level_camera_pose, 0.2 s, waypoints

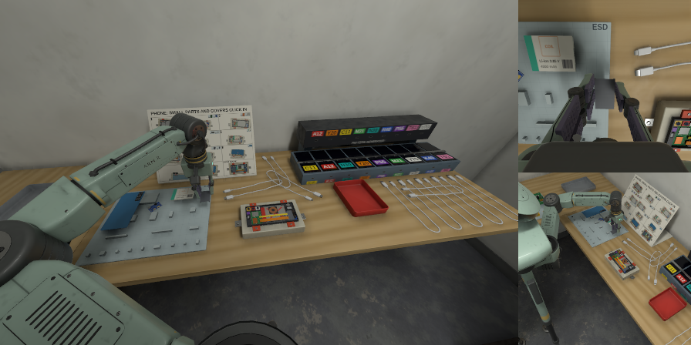R -191 447 468, -4 99 11, 99 2 14, 31. Base. Camera 518, 0 62 79, 100 0 0
R452612367496599511599502514031 B500500500

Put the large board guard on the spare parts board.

R449616368496599512599503514026
